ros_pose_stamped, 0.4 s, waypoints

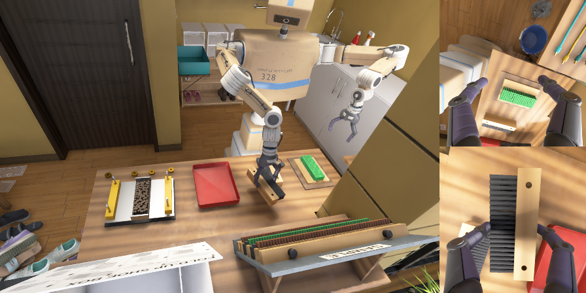R 525 -163 905, 29 3 -96, 26 -96 5, 74, tips 0 -45 146, 0 46 146. L 336 299 986, 0 0 -100, 92 39 0, 90, tips 0 54 146, 0 -53 146. Base. Camera 1092 -562 1689, -71 21 -68, 20 98 8
right_pose: {position: {x: 0.5246, y: -0.1633, z: 0.9051}, orientation: {x: 0.980, y: 0.133, z: 0.149, w: 0.005}}
right_gripper: {position: 0.0743}
right_thumb: {thumb_x: 0.0000, thumb_y: -0.0453, thumb_z: 0.1457}
right_index: {index_x: 0.0000, index_y: 0.0455, index_z: 0.1463}
left_pose: {position: {x: 0.3363, y: 0.2990, z: 0.9860}, orientation: {x: -0.550, y: -0.835, z: -0.001, w: 0.002}}
left_gripper: {position: 0.0904}
left_thumb: {thumb_x: 0.0000, thumb_y: 0.0538, thumb_z: 0.1459}
left_index: {index_x: 0.0000, index_y: -0.0532, index_z: 0.1464}
base: {forward: 0.0000, left: 0.0000, turn_left: 0.000}

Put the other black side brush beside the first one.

right_pose: {position: {x: 0.5231, y: -0.1634, z: 0.8394}, orientation: {x: 0.980, y: 0.132, z: 0.151, w: 0.005}}
right_gripper: {position: 0.0594}
right_thumb: {thumb_x: 0.0000, thumb_y: -0.0160, thumb_z: 0.1400}
right_index: {index_x: 0.0000, index_y: 0.0007, index_z: 0.1343}
left_pose: {position: {x: 0.3360, y: 0.2987, z: 0.9862}, orientation: {x: -0.550, y: -0.835, z: -0.001, w: 0.003}}
left_gripper: {position: 0.0907}
left_thumb: {thumb_x: 0.0000, thumb_y: 0.0546, thumb_z: 0.1459}
left_index: {index_x: 0.0000, index_y: -0.0535, index_z: 0.1463}
base: {forward: -0.0001, left: 0.0001, turn_left: 0.000}
